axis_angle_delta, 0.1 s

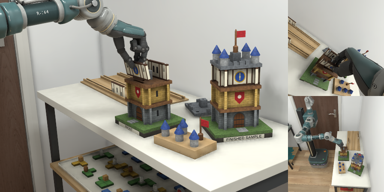R 511 -476 191, 22 0 -98, 98 -2 22, 3, tips 15 38 124, 24 55 125, 6 56 125, -10 43 56, -22 42 51. Base. Camera -111 -1461 438, 53 80 -28, 83 -56 -4

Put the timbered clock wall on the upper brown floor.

position: -0.1 0.0 -0.5; rotation: 0.38 -0.82 -0.42 1.2; gripper: 0.0; thumb: 0.1 1.1 -0.4; index: -0.1 -0.5 -0.2; middle: 0.0 -0.4 -0.2; ring: 0.0 0.0 0.0; little: 0.1 0.0 0.0
base: 0.0 0.0 0.0
